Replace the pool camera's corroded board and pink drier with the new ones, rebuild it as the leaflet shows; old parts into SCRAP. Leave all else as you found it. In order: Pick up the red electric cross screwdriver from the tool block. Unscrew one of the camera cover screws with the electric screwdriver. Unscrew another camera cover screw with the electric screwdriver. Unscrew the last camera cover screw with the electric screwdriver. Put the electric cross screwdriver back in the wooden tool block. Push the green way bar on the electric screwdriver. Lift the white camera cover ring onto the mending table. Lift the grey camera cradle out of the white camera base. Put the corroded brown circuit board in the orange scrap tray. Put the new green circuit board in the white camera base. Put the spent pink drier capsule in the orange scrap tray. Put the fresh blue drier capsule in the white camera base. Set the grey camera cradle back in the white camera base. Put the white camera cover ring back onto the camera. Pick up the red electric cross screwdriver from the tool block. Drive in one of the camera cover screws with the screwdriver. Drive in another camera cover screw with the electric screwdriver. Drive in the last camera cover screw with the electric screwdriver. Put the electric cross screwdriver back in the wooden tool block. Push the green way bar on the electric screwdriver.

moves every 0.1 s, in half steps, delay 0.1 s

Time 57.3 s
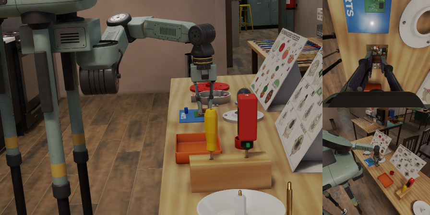C515 R531605632500600500600500498019e463540691

R476500372e602510472
R476500372e608500459
R477498375e615506447
R476496372e620506433
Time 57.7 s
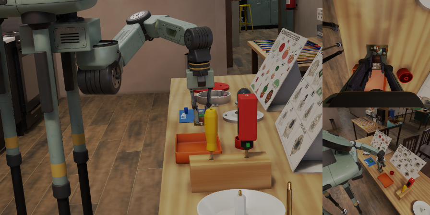C515 R526605605500600500600500498019e483538684

R478498373e614496420
R477500377e610506411
R479500390e596510411
R487500430
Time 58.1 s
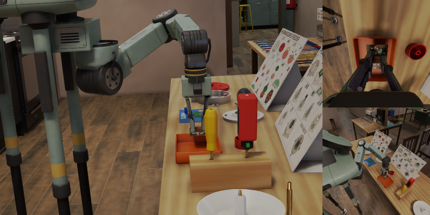C515 R521605579500600501600500498019e508539668

hold
hold
hold
hold
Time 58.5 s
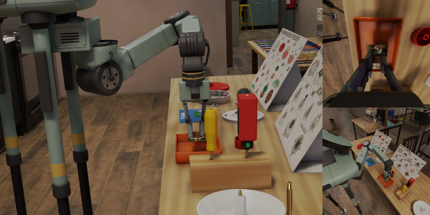C515 R520605570500600500600500498019e515539660

hold
R502522501
R503544499497500501500
R503556499
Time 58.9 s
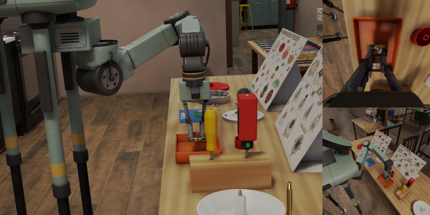C515 R520606570500600500600500498019e516540660

R502550501
R499538502
R500522500500500500513
R500510500
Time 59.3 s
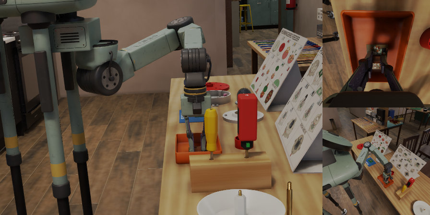C515 R520617570500600499600500498019e517545660

hold
hold
hold
hold
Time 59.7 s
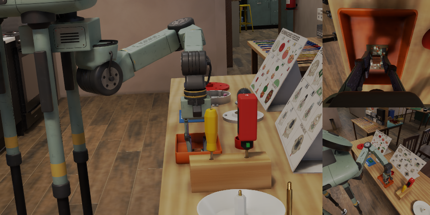C515 R520618570500600499600500498032e518545660

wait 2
R500484500
R500468507
R504452543
R509444584
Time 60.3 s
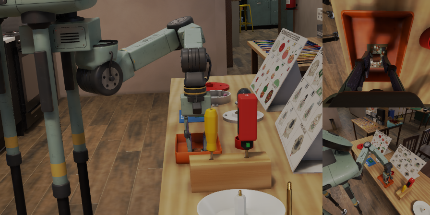C515 R520615570500600499600500498032e517544661

R512454616
R513474626502500501500
R515488632
R513496633502498501500
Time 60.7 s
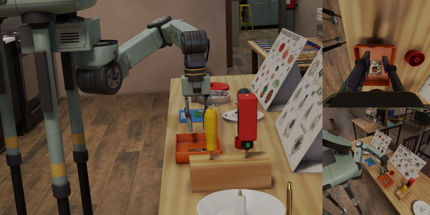C515 R522605592500600498600500498032e497544679

R513504633
R513508633503498499500
R513510633
R514512636
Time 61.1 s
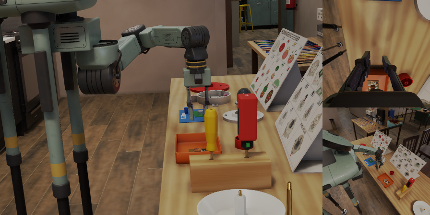C515 R525605619500600498600500499032e472552692

R514514636
R515514634
R515512634
R513512631503498499500
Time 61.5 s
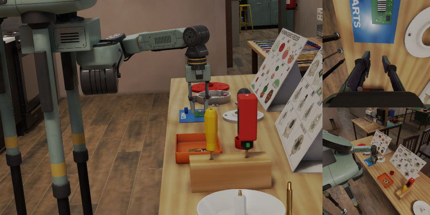C515 R528608647500600499600500499032e453559696

R512512628
R511510611
R507506568
R503504525
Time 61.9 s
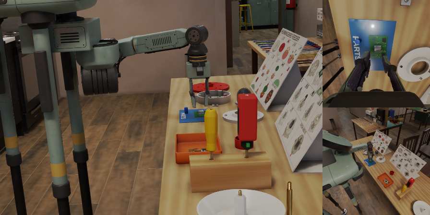C515 R530610672500600499600500500032e444562697

hold
hold
R500500500502500501500
hold
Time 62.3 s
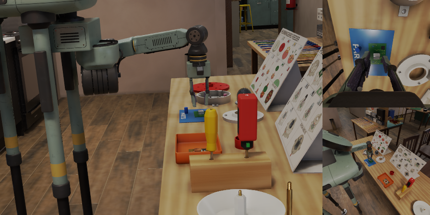C515 R531610675500600500600500500032e443562696

R501508498
R505524496
R506536494502500501500
R502536497
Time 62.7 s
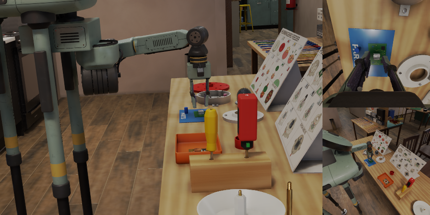C515 R531612675500600500600500500032e444563697

R498526499
R499512502e497516501
hold
hold
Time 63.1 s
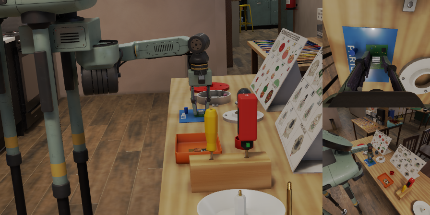C515 R531618675499600501600501500032e445566697

R500500500500500500477
R500500500
hold
hold
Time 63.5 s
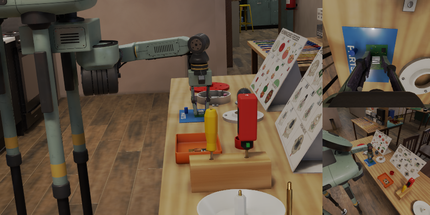C515 R531618675499600501600501500027e445567697

hold
hold
hold
hold
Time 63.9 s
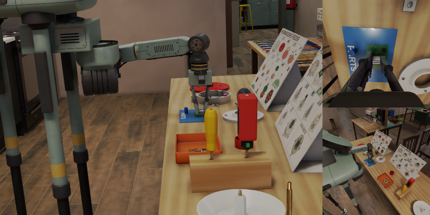C515 R531618675499600501600501500019e445567697

hold
hold
R500494500
R502486504
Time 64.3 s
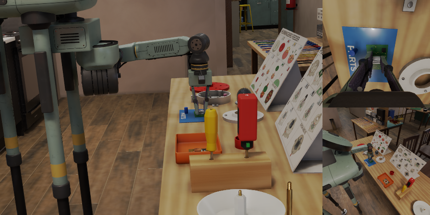C515 R531618675499600501600501500019e445567697

R511468528
R519454557500502500500
R530454585
R536464600
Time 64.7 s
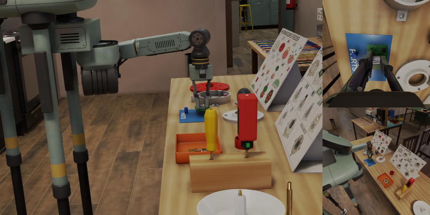C515 R533612680499600501600501500019e446564697

R537474608500502500500
R537480608
R539486611501502498500
R540496610
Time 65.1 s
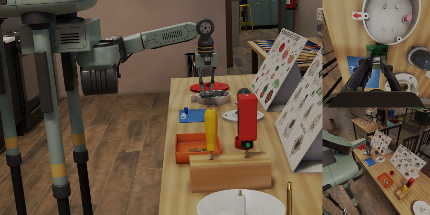C515 R540606702499600499600501499019e452560696

R535512599503502499500
R527526581
R515528547504502498500
R507524519
